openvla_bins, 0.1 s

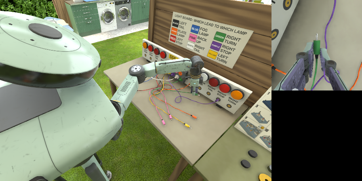R 420 14 941, 23 72 65, -41 68 -61, 13. Base. Camera 1559, -1 -73 -68

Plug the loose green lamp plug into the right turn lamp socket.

138 134 117 126 112 110 0 128 128 128
